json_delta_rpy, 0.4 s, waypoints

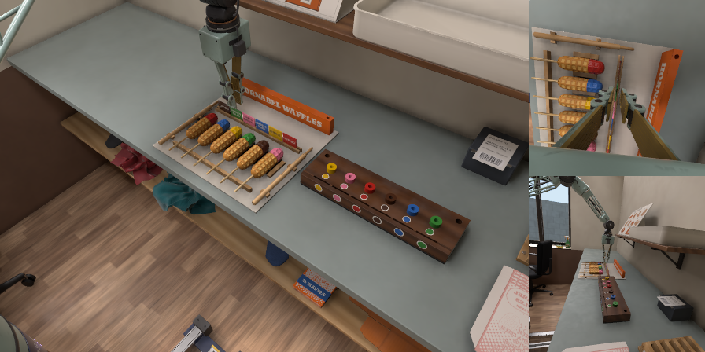R 934 193 872, 0 0 -100, 100 0 0, 16. Camera 252 -576 1622, 48 47 -74, 65 -76 -7

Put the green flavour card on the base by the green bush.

{"arm": {"position": {"x": -0.6, "y": -1.2, "z": -36.0}, "rotation": {"roll": 0.1, "pitch": 0.0, "yaw": -0.1}}}
